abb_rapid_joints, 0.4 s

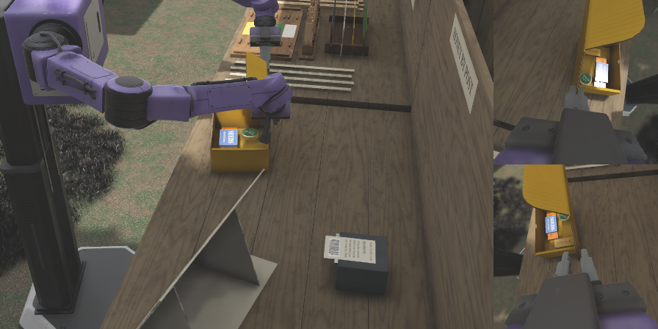R joints 90 51 81 80 -27 -72 -53, 586 -174 217, 3 68 -73, 100 -3 1, 22. L joints 97 44 64 70 -11 -74 -68, 600 187 195, -2 -68 -73, -100 4 -2, 2. Torso joints 813. Base. Camera 470 -1543 1011, 3 82 -56, 100 -4 0
T_ROB_R: MoveAbsJ [89.6,50.6,80.9,79.9,-27.2,-72.4,-53.0], vmax, fine, tool0;
T_ROB_R: g_MoveTo 21.7;
T_ROB_L: MoveAbsJ [97.2,43.7,63.7,69.9,-11.1,-73.6,-67.9], vmax, fine, tool0;
T_ROB_L: g_MoveTo 2.2;
Set_torso [813.3];
Set_base [0.0,0.0,0.0];

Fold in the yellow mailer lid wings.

T_ROB_R: MoveAbsJ [88.2,48.6,80.2,79.7,-28.8,-69.0,-54.0], vmax, fine, tool0;
T_ROB_R: g_MoveTo 12.7;
T_ROB_L: MoveAbsJ [97.1,43.7,63.8,69.8,-11.0,-73.6,-68.0], vmax, fine, tool0;
T_ROB_L: g_MoveTo 0.0;
Set_base [-0.1,0.0,0.0];
